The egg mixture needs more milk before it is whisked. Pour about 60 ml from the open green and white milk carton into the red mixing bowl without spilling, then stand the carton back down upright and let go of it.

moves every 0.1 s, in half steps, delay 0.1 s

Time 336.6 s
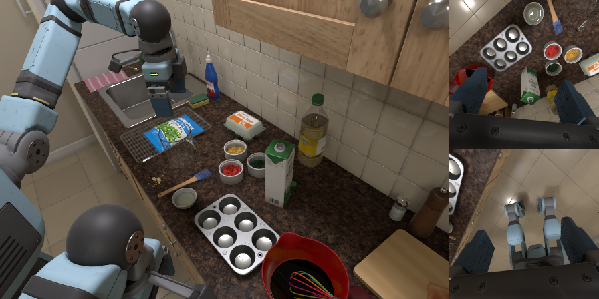C540 R462613291500600500483500401094e429580197 L461587393500600500517500599094e390543464

hold
R500496500 L500496500
R500486500e500486500 L500486500e500486500
R500474500e500472500 L500474500e500472500
R500462500e500462500 L500462500e500462500
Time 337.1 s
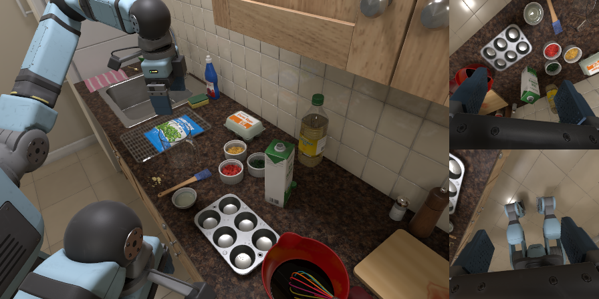C540 R462610291500600500483500401094e429577197 L461584393500600500517500599094e390540464

R500454500e500458500 L498454499e498458499
R500450500e500456500 L500450500e498456499
R500456500e500458500 L500456500e500458500
R500456500e500458500 L500456500e500458500
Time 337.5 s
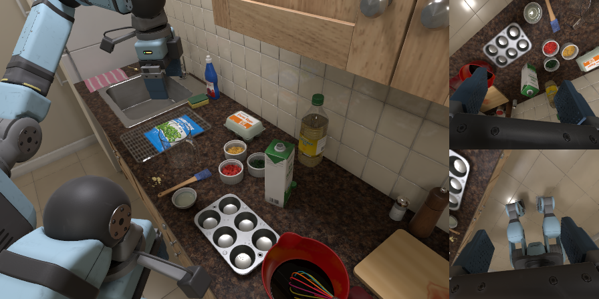C540 R462600291500600500483500401094e429567197 L461574393500600500517500599094e390531463

R500458500e500458500 L500458500e500458500
R500458500e500458500 L500458500e500458500
R500460500e500458500 L500460500e500458500
R500460500e500458500 L500462500e500458500
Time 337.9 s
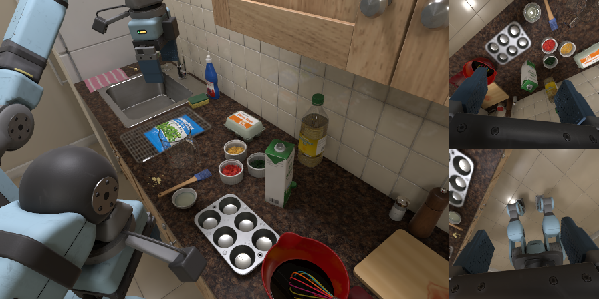C540 R462590291500600500483500401094e429558197 L461564393500600500517500599094e390521463

R500460500e500458500 L500460500e500458500
R500458500e500458500 L500456500e500458500
R500458500e500458500 L500458500e500458500
R500460500e500458500 L500460500e500458500
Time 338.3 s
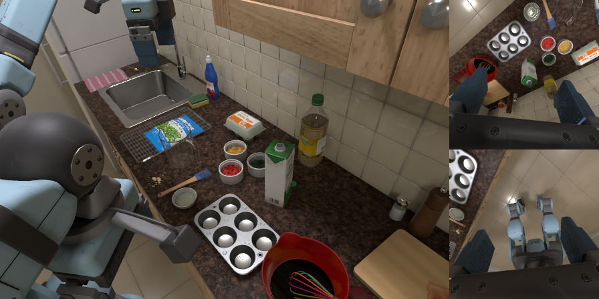C540 R462581291500600500483500401094e429549197 L461555393500600500517500599094e390512463

R500466500e501462498 L500466500e502462501
R500476500e501470498 L500476500e503468503
R500490500
hold
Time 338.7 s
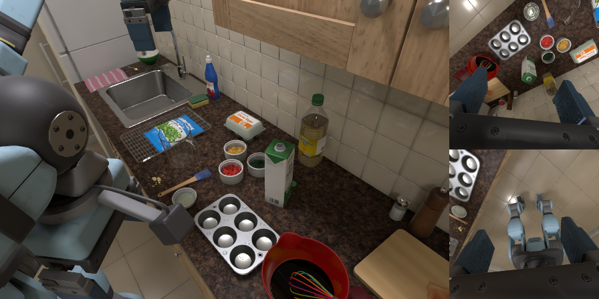C540 R462576291500600500483500401094e430542197 L461550393500600500517500599094e390505464

L502500501
hold
hold
L496522511499508491500
